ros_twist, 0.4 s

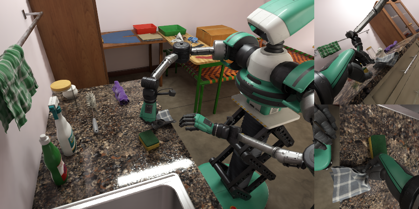R 533 -112 182, -30 -44 -85, 48 70 -53, 0, tips 13 58 119, 22 52 126, 5 39 121, -13 47 121, -28 49 109. L 411 -16 197, 56 -55 -61, -46 41 -79, 28, tips 15 -26 125, 21 -68 125, 4 -68 125, -13 -68 121, -28 -71 109. Base. Camera 772 635 826, -26 -78 -57, -95 33 -1

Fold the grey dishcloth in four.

right_twist: {linear: {x: 0.000, y: 0.000, z: 0.000}, angular: {x: 0.00, y: 0.00, z: 0.00}}
right_gripper: {position: 0.000}
right_thumb: {thumb_x: 0.000, thumb_y: 0.000, thumb_z: 0.000}
right_index: {index_x: 0.000, index_y: 0.000, index_z: 0.000}
right_middle: {middle_x: 0.000, middle_y: 0.000, middle_z: 0.000}
right_ring: {ring_x: 0.000, ring_y: 0.000, ring_z: 0.000}
right_little: {little_x: 0.000, little_y: 0.000, little_z: 0.000}
left_twist: {linear: {x: -0.017, y: -0.117, z: -0.073}, angular: {x: -0.06, y: -0.11, z: -0.02}}
left_gripper: {position: 0.028}
left_thumb: {thumb_x: 0.000, thumb_y: 0.000, thumb_z: 0.000}
left_index: {index_x: 0.000, index_y: 0.000, index_z: 0.000}
left_middle: {middle_x: 0.000, middle_y: 0.000, middle_z: 0.000}
left_ring: {ring_x: 0.000, ring_y: 0.000, ring_z: 0.000}
left_little: {little_x: 0.000, little_y: 0.000, little_z: 0.000}
cmd_vel: {linear: {x: 0.000, y: 0.000}, angular: {z: 0.000}}
